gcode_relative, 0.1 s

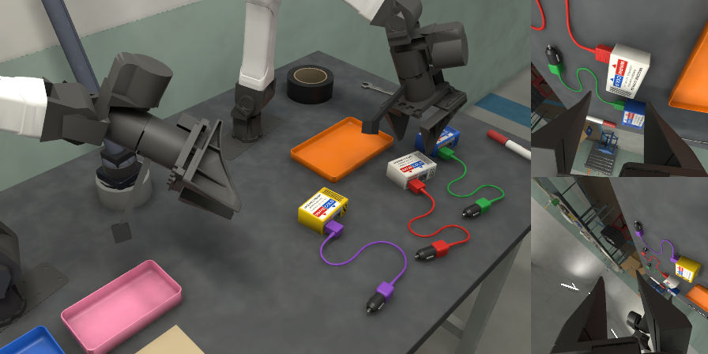R 324 -68 185, 81 41 -42, -55 28 -79, 45. L 408 377 84, 29 28 -91, -91 38 -17, 75. Camera 687 -473 672, -47 63 -62, 80 60 1

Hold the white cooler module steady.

T1 G91 G1 X2.6 Y9.3 Z3.2 A-0.3 B-1.5 C1.2 S44.8
T2 G91 G1 X2.1 Y0.4 Z-3.3 A1.6 B1.4 C-1.4 S75.0
